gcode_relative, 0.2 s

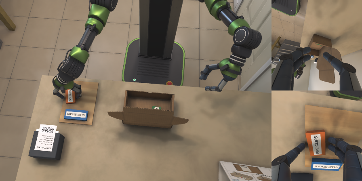R 552 -384 27, 14 4 -99, -25 97 0, 61, tips 0 -40 145, 12 38 147, -12 38 147. L 483 232 205, 22 -58 -79, 94 34 0, 32, tips 0 25 145, 12 -24 147, -12 -23 146. Base. Camera 947 14 1193, -37 -7 -93, -13 99 -2

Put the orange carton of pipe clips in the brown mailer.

T1 G91 G1 X0.0 Y0.0 Z0.0 A0.0 B0.0 C0.0 S59.4
T1 M100 (thumb) 0.0 1.9 -0.8
T1 M100 (index) 0.0 -1.7 -0.4
T1 M100 (middle) 0.0 -1.5 -0.1
T2 G91 G1 X-0.4 Y0.2 Z0.1
